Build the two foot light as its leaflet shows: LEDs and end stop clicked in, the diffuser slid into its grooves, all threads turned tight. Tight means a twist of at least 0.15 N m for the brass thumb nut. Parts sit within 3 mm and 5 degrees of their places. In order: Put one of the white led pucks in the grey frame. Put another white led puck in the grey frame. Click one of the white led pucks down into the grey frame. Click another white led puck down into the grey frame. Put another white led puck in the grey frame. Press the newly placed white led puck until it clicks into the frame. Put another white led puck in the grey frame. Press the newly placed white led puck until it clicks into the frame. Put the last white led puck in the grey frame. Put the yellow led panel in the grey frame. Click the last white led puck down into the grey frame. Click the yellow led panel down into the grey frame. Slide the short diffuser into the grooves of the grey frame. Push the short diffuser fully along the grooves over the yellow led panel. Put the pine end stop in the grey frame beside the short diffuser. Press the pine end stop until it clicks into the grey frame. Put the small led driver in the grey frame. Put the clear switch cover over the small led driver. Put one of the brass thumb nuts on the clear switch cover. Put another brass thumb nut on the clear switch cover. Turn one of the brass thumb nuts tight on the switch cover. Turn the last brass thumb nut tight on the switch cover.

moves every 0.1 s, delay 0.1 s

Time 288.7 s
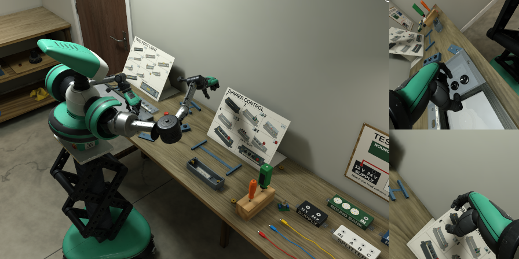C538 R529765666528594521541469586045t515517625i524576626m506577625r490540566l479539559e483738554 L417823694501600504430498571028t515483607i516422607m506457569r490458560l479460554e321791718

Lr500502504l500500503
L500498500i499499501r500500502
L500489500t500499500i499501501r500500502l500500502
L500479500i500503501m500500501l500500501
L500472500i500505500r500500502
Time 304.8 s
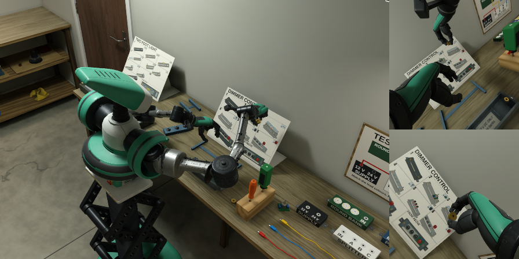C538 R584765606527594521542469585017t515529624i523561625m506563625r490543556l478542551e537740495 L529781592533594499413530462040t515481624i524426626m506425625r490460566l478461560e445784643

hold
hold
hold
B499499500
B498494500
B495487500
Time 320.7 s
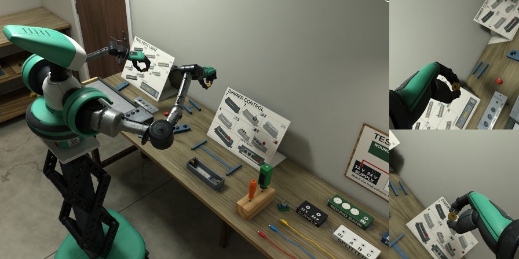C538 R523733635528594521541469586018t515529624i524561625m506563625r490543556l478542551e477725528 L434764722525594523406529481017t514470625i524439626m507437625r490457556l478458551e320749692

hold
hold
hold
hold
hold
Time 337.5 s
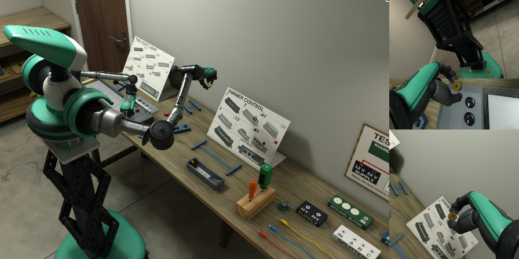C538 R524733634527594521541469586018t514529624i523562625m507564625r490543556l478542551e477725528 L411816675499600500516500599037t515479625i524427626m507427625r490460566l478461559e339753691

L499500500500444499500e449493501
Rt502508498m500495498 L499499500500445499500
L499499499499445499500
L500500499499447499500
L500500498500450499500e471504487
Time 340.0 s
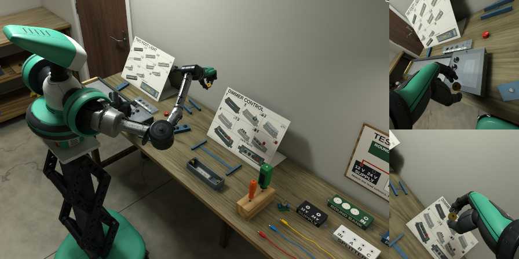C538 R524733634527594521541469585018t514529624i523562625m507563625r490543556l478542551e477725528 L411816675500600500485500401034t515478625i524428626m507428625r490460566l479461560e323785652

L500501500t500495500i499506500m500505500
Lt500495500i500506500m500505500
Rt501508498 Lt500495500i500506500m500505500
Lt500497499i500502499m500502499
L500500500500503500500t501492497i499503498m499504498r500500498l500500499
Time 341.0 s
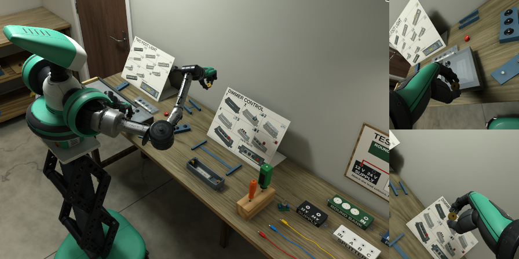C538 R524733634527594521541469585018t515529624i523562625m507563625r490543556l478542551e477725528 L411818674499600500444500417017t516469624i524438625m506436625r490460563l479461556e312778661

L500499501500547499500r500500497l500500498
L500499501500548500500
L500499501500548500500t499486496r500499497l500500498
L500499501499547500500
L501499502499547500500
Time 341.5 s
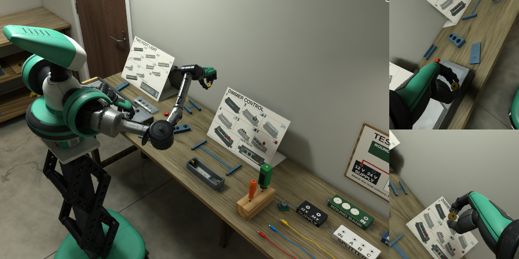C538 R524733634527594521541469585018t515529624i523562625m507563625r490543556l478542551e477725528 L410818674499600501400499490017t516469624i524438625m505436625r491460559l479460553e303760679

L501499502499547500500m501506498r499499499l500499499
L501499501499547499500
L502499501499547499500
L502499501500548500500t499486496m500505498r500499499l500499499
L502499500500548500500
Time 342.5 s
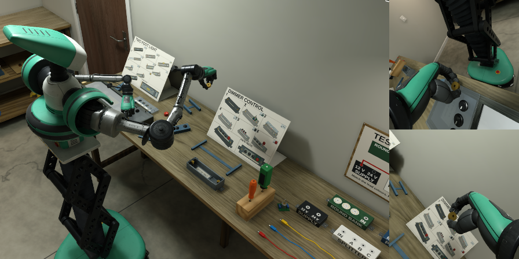C538 R524733634527594521541469586018t515529624i523562625m507563625r490543556l478542551e477725528 L410818676501600500505500600017t516469624i524438625m506436625r490458556l478458551e335758688

L502499499501548501500e538490499
L502499498501545501500e533481503
L502499499500528501500t498486496i499507498r500499500
L501499499500511500500
hold
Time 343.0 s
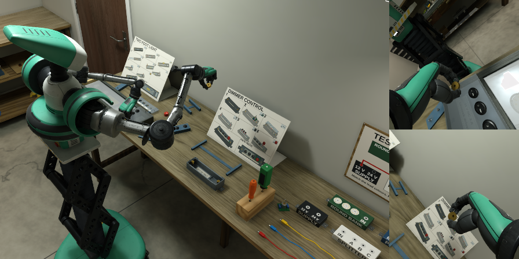C538 R524733634527594521541469586018t515529624i523562625m507563625r490543556l478542551e477725528 L411818676500600500572500569017t516469624i524437625m506436625r490457556l478458551e352752688

hold
Lt498490497i499505499m500504499
Rt502508498 Lt500497499i500502500m500501500
Lt500501500i500499500m500499500
Lt500501500i500499500m500499500
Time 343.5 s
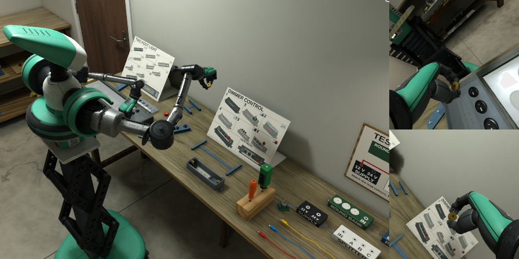C538 R524733635527594521541469586018t515529624i523562625m507563625r490543556l478542551e477725528 L411818676500600500573500568018t515469624i524437626m507435625r490457556l478458551e352752688

L501499499t500501500i500498500m500498500
Lt500502500i500498500m500497500
Lt500506500i500494500m500494500r500501501l500501501
Lt500508500i499491499m500494500r500500503
Li499494500r500502506l500502505
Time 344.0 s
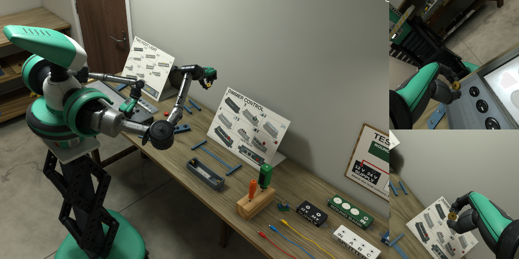C538 R524733634527594521541469585018t516529624i523562625m507563625r490543556l478542551e477725528 L411818675500600500574500568026t516473624i525433626m507431625r490457556l478459551e352752688

Lr500501503l500501504
Rt499508498 L499499500500499500500r500503504l501502504
L499497500500492500500r500502503l501501503
L499495500500482500500r500501503
L500496500499467500500r500500502l500500502
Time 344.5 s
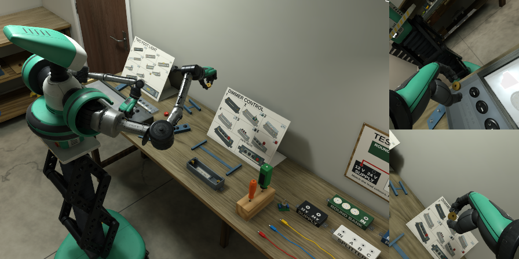C538 R524733634527594521541469585018t515529624i523562625m507563625r490543556l478542551e477725528 L411817675500600500570500571037t515479624i524427626m507427625r490461563l479462557e351752688

L499498500499453500500e467502507
L499500500500446500500r500499501
L499500501500445499500r500499501l500499501
L499499500499445499500
L499499500499444499500
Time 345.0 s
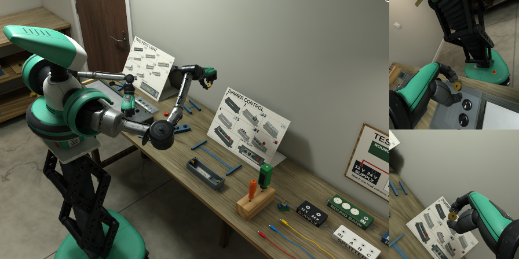C538 R524733635527594521541469586018t515529624i523562625m507563625r490543556l478542551e477725528 L411816675499600501496499600037t516479624i524427626m507427625r490460565l478461559e333754691

L499500499500444499500
L499500499500445499500e456486498
L500500499500447499500e464489496
L500500498500449499500e470505487
L501500497500449499500e474525474
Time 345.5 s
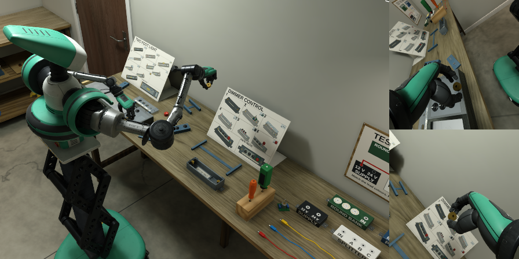C538 R524733634527594521541469585018t515529624i523562625m507563625r490543556l478542551e477725528 L410816675499600500413499550037t516479624i524427626m507427625r490460566l478461560e310750689

L500499499500448499500e482538464
L500499500501446499500
L500500501501445499500
L501499501501444499500
L501499501501443500500
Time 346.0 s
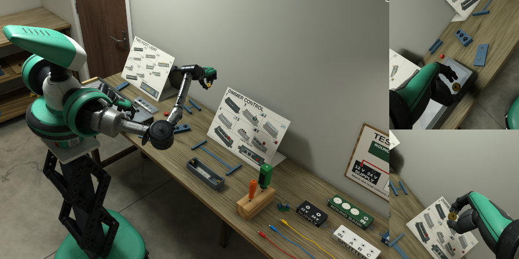C538 R524733634527594521541469586018t515529624i523562625m507563625r490543556l478542551e477725528 L410816674500600499409499458037t516479624i524427626m507427625r490460566l478461560e304767672

L501500500501444500500
L501500499501445501500
L500499498501460501500
L500499498501482501500
hold
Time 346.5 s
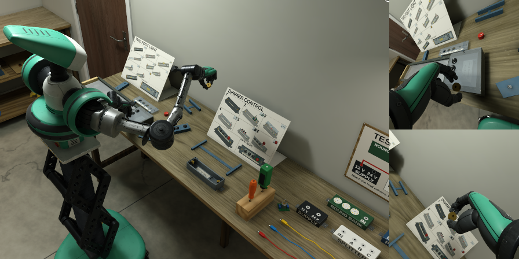C538 R524733634527594521541469585018t515529624i523562625m507563625r490543556l478542551e477725528 L411816675501600500481500402037t516479624i524427626m507427625r490460566l478461560e322785651

hold
hold
hold
hold
L500502500t499496500i500505500m500504500
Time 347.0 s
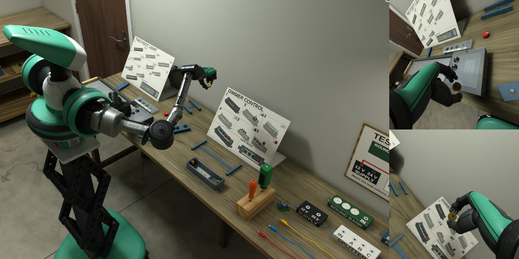C538 R524733634527594521541469586018t515529624i523562625m507563625r490543556l478542551e477725528 L411816675500600500485500401037t516479624i524427626m507427625r490460566l478461560e323785650

L499505500t499495500i500506500m500505500
Lt500495500i500506500m500505500
Lt500496500i500506500m500505500
L500500500t500496500i500506500m500505500
Lt500496500i500506500m500505500
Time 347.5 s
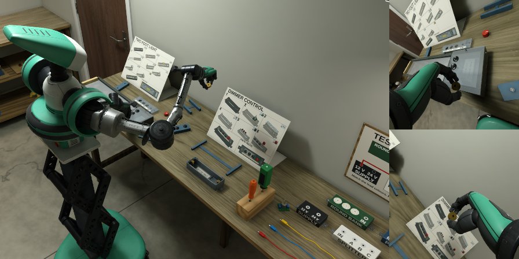C538 R524733634527594521541469586018t515529624i523562625m507563625r490543556l478542551e477725528 L411818675500600500484500401025t515474624i524434626m507433625r490460566l478461560e323785650

L500500500t500496500i500501499m499500500
L500500500500503500500t500499500i500503499m500501500
L500500500500519500500t501494498i499506498m500503498r500500499l501500499e482492516
L499500500500537500500t501489497i499508498m500506498r500500497l501500497
L499500500500545500500t501486496i499508498m500508497
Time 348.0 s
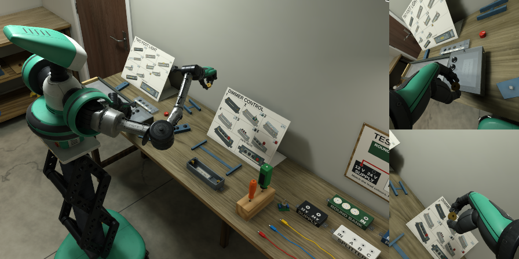C538 R524733634527594521541469585018t515529624i523562625m507563625r490543556l478542551e477725528 L411818675500600500473500404019t515471624i524438625m506436625r490460566l479461559e320784653

L499500500500547500500r500500497l501500497
L499499500500547500500r500500497
L499499500500547500500l500500498e479460540
L500500500499547500500i498508498r500500497l500500498
L499500500499547500500
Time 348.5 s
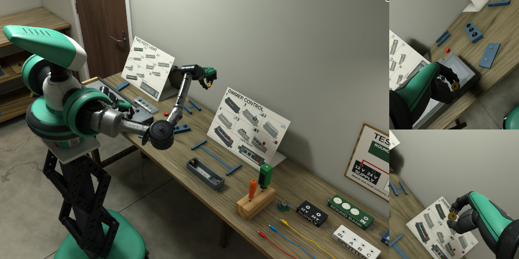C538 R524733634527594521541469585018t515529624i523562625m507563625r490543556l478542551e477725528 L411818675499600501410500456017t516470624i525439626m507437625r491460561l479461555e304768671

L499500501499547500500i498507498r499500497l500499498
L499500501499547500500
L500500502500547500500
L500500501500547500500r500499499l500499498
L500499501499548500500
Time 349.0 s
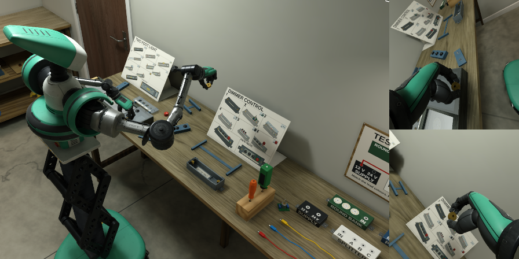C538 R524733634527594521541469585018t515529624i523562625m507563625r490543556l478542551e477725528 L410818675499600501408499540017t516470624i524439626m507437625r490460558l479460553e307755685

L500500501499548500500
L501500501500548500500t499487496r500498499
L501499501500547500500
L501500500500547501500
L501500500500548501500
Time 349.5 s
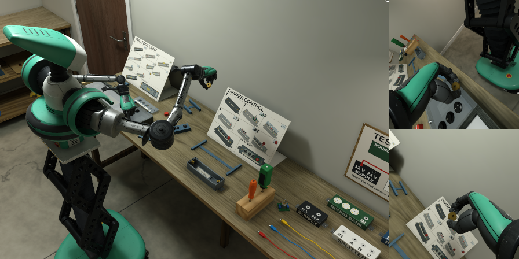C538 R524733634527594521541469586018t515529624i523562625m507563625r490543556l478542551e477725528 L410818675501600500471500596017t516470624i524439626m507437625r490458556l478459551e326758688

L501499500501548501500
L501499500501547501500
L502499500501547501500e537491498
L502499499500545500500e533483502
L502499500500529500500
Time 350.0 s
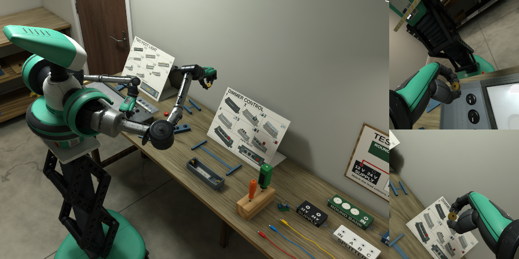C538 R524733634527594521541469586018t515529624i523562625m507563625r490543556l478542551e477725528 L410818676500600500554500584017t516470624i524439626m507437625r490457556l478459551e347756687

L501499500
hold
Lt498487496m499505498
Lt498490497i499506498m500504499
Lt499497499i500502499m500501499
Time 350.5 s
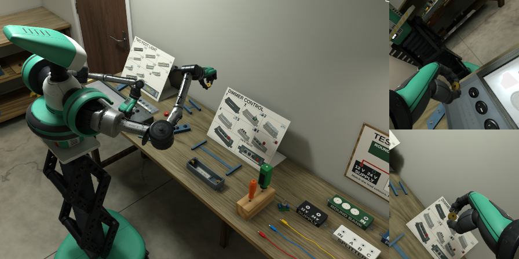C538 R524733634527594521541469586018t515529624i523562625m507563625r490543556l478542551e477725528 L410818676500600499573500568017t516470624i524438626m506437625r490457556l478459551e352753688

Lt500501500i500499500m501500500
Lt500501500i500499500m500499500
Lt500502500i499498500m500498500
Lt500502500i499498500m500498500
Lt500505500i500493500m500495500r500501501l500501501
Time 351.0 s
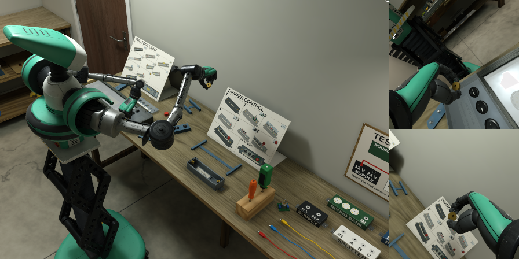C538 R524733634527594521541469585018t515529624i523562625m507563625r490543556l478542551e477725528 L411818675500600500573500568022t516472624i524435626m507435625r490457556l478459551e352753688

L500500500t500507500i500489499m500493500r500503503l501502503
Li500493499r500502506l500501505
Ll500501503
L500499500500499500500i500501500r500500503l500500502
L500497500500493500500r500500502l501500502
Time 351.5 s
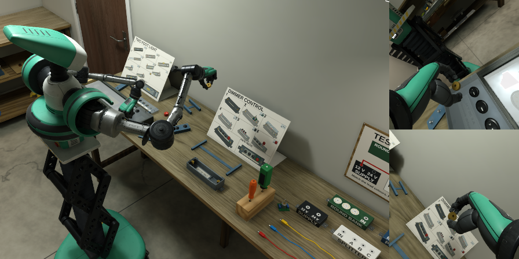C538 R524733634527594521541469585018t515529624i523562625m507563625r490543556l478542551e477725528 L411818675500600500573500568037t516479624i524426625m507428625r490460562l478461555e352753688

L500494500500483500500t499500500r500500502
L500496500500467500500r500500502l500500502e479500506
L499499500500453500500r500500502l500500502
L498500501499446500500r500500502
L498500501499444499500l500500501
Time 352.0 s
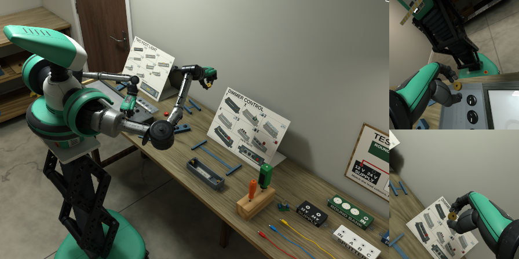C538 R524733634527594521541469586018t515529624i523562625m507563625r490543556l478542551e477725528 L411816675500600501526500596037t515479624i524427625m507428625r490460565l478461558e344753690

L499499500500444499500l500500501
L500499499500445499500e449493501
L500500499499445499500
L499500500499445499500
L499500499500446499500e462492494
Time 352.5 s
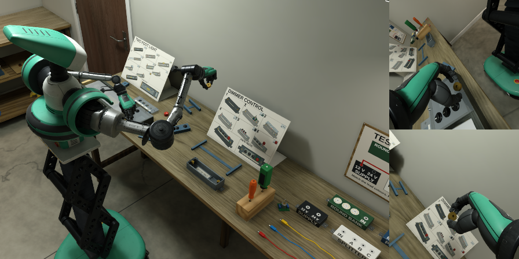C538 R524733634527594521541469586018t515529624i523562625m507563625r490543556l478542551e477725528 L410817676499600500432499573037t515479624i524427625m507428625r490460566l478461559e318752690

L500499498500448499500e469506486
L501499497500449499500e475526473
L500500498500448499500e482539463
L500500500501446499500
L500500501501445499500
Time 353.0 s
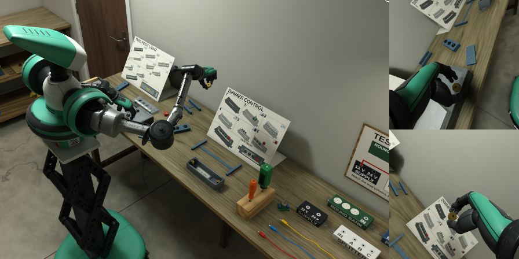C538 R524733634527594521541469586018t515529624i523562625m507563625r490543556l478542551e477725528 L410817675499600499401499486037t515479624i524427625m507428625r490460566l478461559e303759680

L501499501501444499500
L501499501501443500500
L501499500501443500500
L500500499500445501500
L500500498500461501500
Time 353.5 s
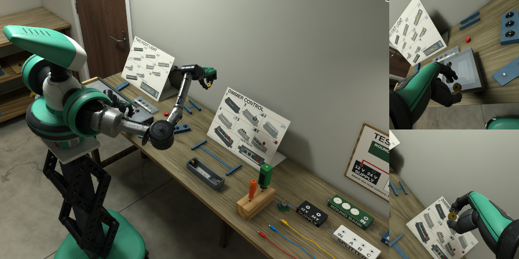C538 R524733634527594521541469586018t515529624i523562625m507563625r490543556l478542551e477725528 L411816675501600499460500408037t515479624i524427625m507428625r490460566l478461559e314781657

L501499498501482501500
hold
L499500500
hold
hold
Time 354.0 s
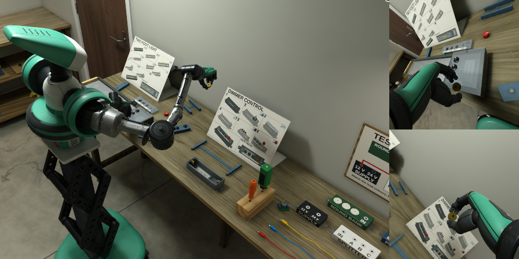C538 R524733634527594521541469586018t515529624i523562625m507563625r490543556l478542551e477725528 L411816675500600500485500401037t515479624i524427625m507428625r490460566l478461559e323786649

hold
L499503500t500497500i500503500m500504500
L499505500t500495500i500504500m500505500
L499504500i500504500m500505500
Lt500496500i500504500m500505500
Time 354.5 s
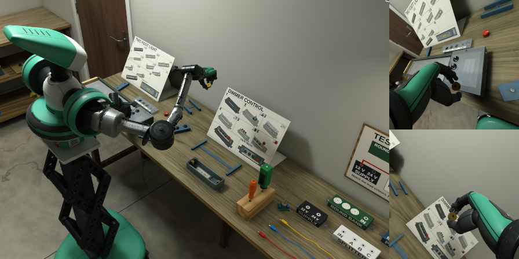C538 R524733634527594521541469585018t515529624i523562625m507563625r490543556l478542551e477725528 L411818675500600500485500401030t515476624i524430625m507432625r490460566l478461559e323786649

Lt500497500i500504500m500505500
Lt500496500i500504500m500505500
Lt500496500i500504500m499500500
L500500500500503500500t500496500i500504500
L499500500500519500500t501500500i499500500m500502499
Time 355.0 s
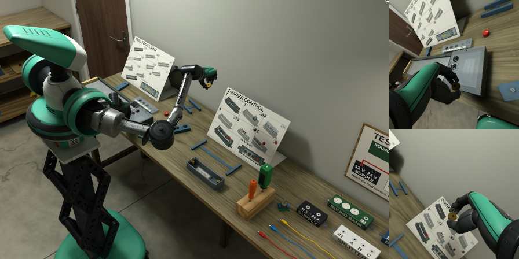C538 R524733634527594521541469586018t515529624i523562625m507563625r490543556l478542551e477725528 L411818675500600500484500401020t515471624i524436625m506435626r490460566l478461559e323786649

L499500500500537500500t501495498i499502499m500505498r500500499l501500499e466482528
L499500501500546500500t501489497i499505498m500507498r500500497l501500497
L499499500500547500500t500487496i500507498m500507498
L500499500500547499500r500500497l501500497
L500499500500548499500r500500497
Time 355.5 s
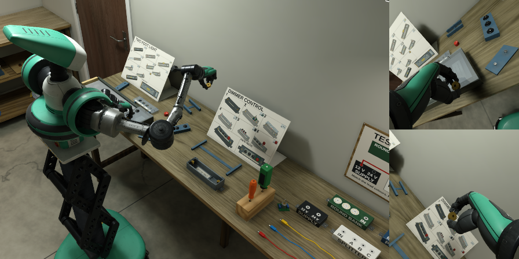C538 R524733635527594521541469586018t515529624i523562625m507563625r490543556l478542551e477725528 L410818675499600501424500435017t516469624i524436625m506437625r490460563l479461557e308776662

L500499500499548500500r500500497l500500498
L500499500499547500500r500500497l500500498
L500499500499547500500
L500499501500547500500r500499497l500499498
L500499501500547500500
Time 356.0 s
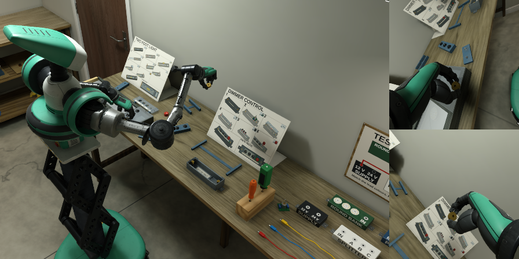C538 R524733635527594521541469586018t515529624i523562625m507563625r490543556l478542551e477725528 L410818675499600501401499516017t516469624i524437625m506437625r491460559l479460554e304758680

L500499501499547500500
L500499500499547500500t499488497r499499499l500499499
L500499500499548500500
L500499500499548500500
L500498500500547500500r500499499l500499499
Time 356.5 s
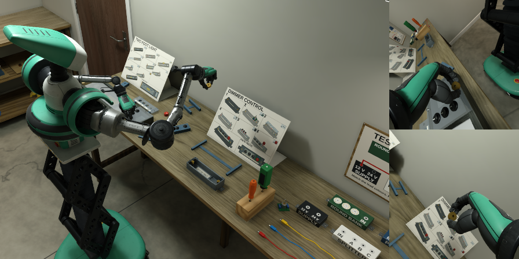C538 R524733634527594521541469586018t515529624i523562625m507563625r490543556l478542551e477725528 L410818676500600500448500585017t515469624i524437625m506437625r490459557l478459552e317758686

L501499500501547500500
L501499500501547501500
L500498500500547501500
L501499500500547501500
L501499499501547500500e536486501
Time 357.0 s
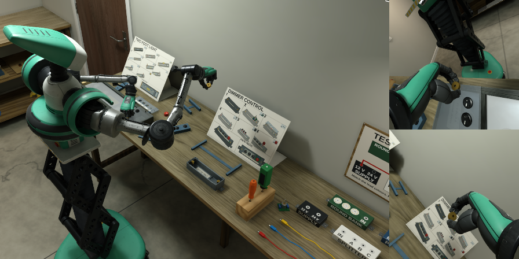C538 R524733634527594521541469586018t515529624i523562625m507563625r490543556l478542551e477725528 L410818676500600499532501595017t515469624i524437625m506437625r490458556l478458551e340758687

L501498499501543500500e530478506
L500498500501527500500
L500499500500510500500
hold
hold
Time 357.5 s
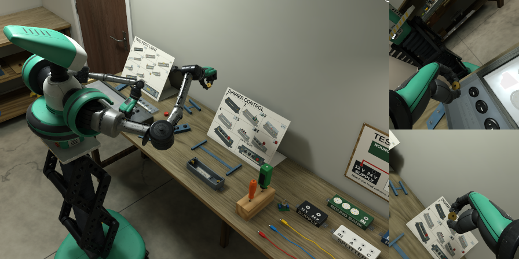C538 R524733634527594521541469586018t515529624i523562625m507563625r490543556l478542551e477725528 L411818676500600500574500568017t515469624i524437625m506437625r490458556l478458551e352752688

hold
hold
L500498500
hold
L500498500
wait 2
Lt500494498i499503499m500504498
Lt500501500i500501500m500501500
Li500499500m500499500
Lt500501500i500498500m500498500
Lt500502500i500498500m500498500
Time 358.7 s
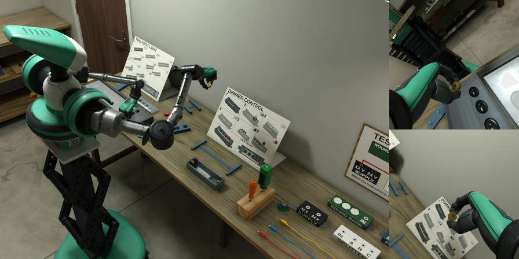C538 R524733634527594521541469586018t515529624i523562625m507563625r490543556l478542551e477725528 L411818676500600500573500568020t515471624i524436625m506436626r490458556l478458551e352752688

Lt500503500i500497500m500498500
Lt500508500i500493500m500492500r500500503l501502502
Lm500493499r500501504l500501503
Lr500502507l501502506
Ll500501504
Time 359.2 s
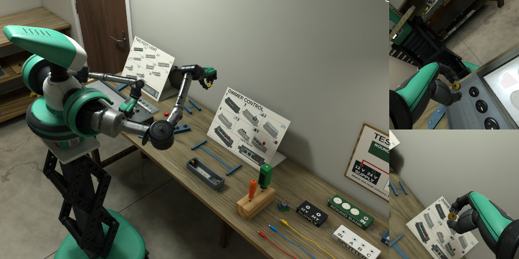C538 R524733634527594521541469586018t515529624i523562625m507563625r490543556l478542551e477725528 L411818676500600500573500568034t515478624i524429625m506428626r490458559l478459553e352752688

L500498500500496500500i499500500r500500504
L500495499500489500500r500500502l500500502
L499495499500475500500r500500502e484499505
L499497500500459500500e472501507
L499499501500448500500r500500501l500500501
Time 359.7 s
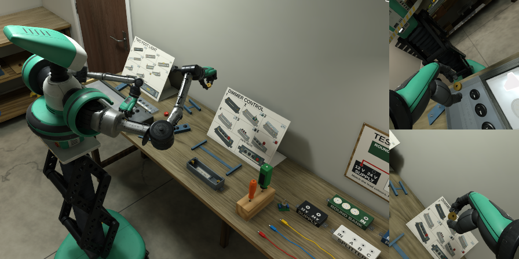C538 R524733634527594521541469585018t515529624i523562625m507563625r490543556l478542551e477725528 L411816675500600500560500580037t515479624i523428625m506427625r490460565l478460558e349752689

L499500501499445499500
L499499501499445499500
L499499500500444499500e448495501
L499500499500444499500l501501501
L499500499500445499500
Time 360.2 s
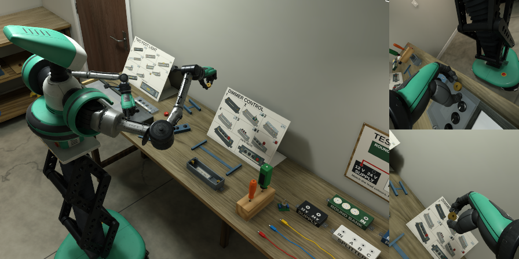C538 R524733635527594521541469586018t515529624i523562625m507563625r490543556l478542551e477725528 L411816676499600501466499594037t515479624i523428625m506427625r490460566l478460559e325753691

L499500500499446499500
L499500499499449499500e467496492
L500500498500451499500e473512483
L501499498500451499500e478530472
L500499499500450499500e486538466
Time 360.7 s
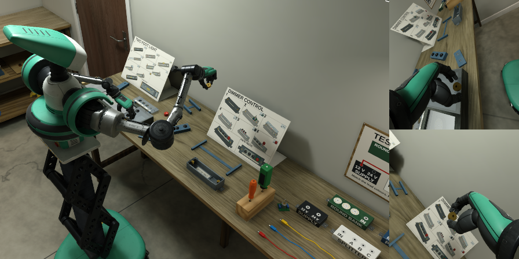C538 R524733634527594521541469586018t515529624i523562625m507563625r490543556l478542551e477725528 L410816675499600500403499526037t515479624i523428625m506427625r490460566l479461560e306751687

L499500500501447499500
L500499501501445500500
L501499501501444500500
L501500501501443500500
L501500500501443500500
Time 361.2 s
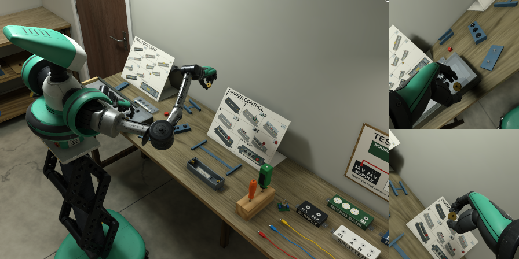C538 R524733634527594521541469585018t515529624i523562625m507563625r490543556l478542551e477725528 L410816675500600499424499435037t515479624i523428625m506427625r490460566l479461560e306772668

L500500499501448501500
L500499498501467501500
hold
L500500500500498501500
hold
